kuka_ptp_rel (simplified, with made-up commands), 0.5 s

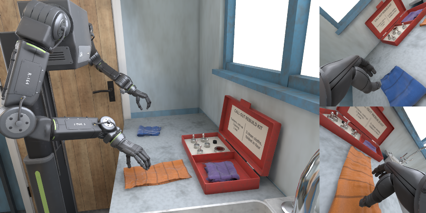R joints -24 22 -33 106 -44 -57 80, 312 -182 56, 15 -6 -99, 91 -37 16, 71, tips 13 -3 105, 18 81 105, 4 82 106, -11 82 102, -23 81 89. L joints -23 65 -26 121 -6 -34 65, 353 288 151, 14 -3 -99, -98 17 -14, 23, tips 13 -22 104, 17 -57 105, 3 -57 105, -11 -57 102, -23 -58 92. Torso joints 936. Base. Camera 348 -926 514, 8 96 -28, 99 -9 -5

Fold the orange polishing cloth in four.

R: PTP_REL {A1 -6.79, A2 5.33, A3 -1.49, A4 -2.59, A5 -17.55, A6 12.77, A7 12.00}
R: GRIP(71.5)
L: PTP_REL {A1 0.05, A2 -0.01, A3 -0.04, A4 -0.01, A5 0.03, A6 -0.01, A7 -0.03}
